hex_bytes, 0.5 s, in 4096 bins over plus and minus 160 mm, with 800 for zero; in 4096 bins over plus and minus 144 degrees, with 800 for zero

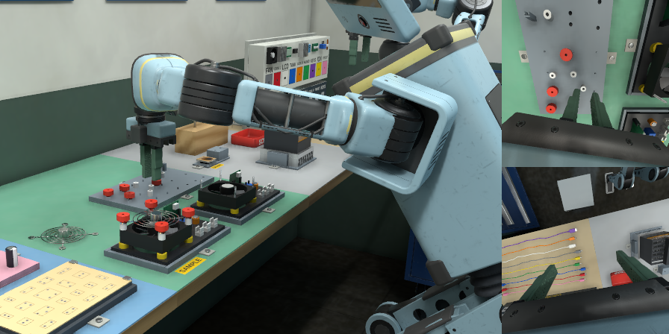R 335 197 1870, 0 100 0, -46 0 -89, 110. L -205 405 1298, 1 100 -1, 77 -1 -64, 21. Base. Camera 470, 1 28 96, 100 -4 0

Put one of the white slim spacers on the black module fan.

8008008008008008000007EB7D58B2805802803CF1800800800
